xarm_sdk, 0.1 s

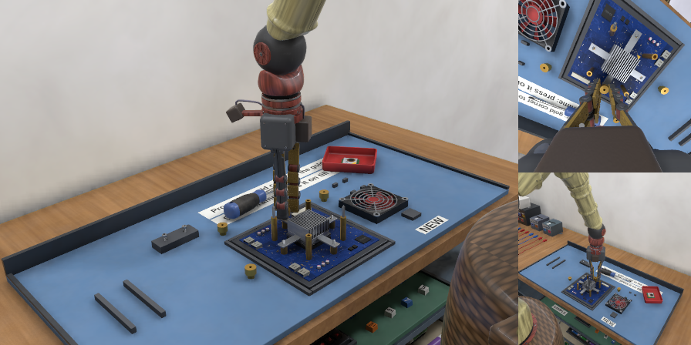R 529 145 68, 0 0 -100, -72 70 0, 16. Camera -304 622 596, 80 -41 -43, -48 -88 -4
arm.set_servo_cartesian([528.7, 144.7, 67.9, -179.9, 0.0, -134.3])
arm.set_gripper_position(103)

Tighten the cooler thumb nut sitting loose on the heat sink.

arm.set_servo_cartesian([528.9, 144.2, 68.2, -179.8, 0.4, -151.3])
arm.set_gripper_position(200)
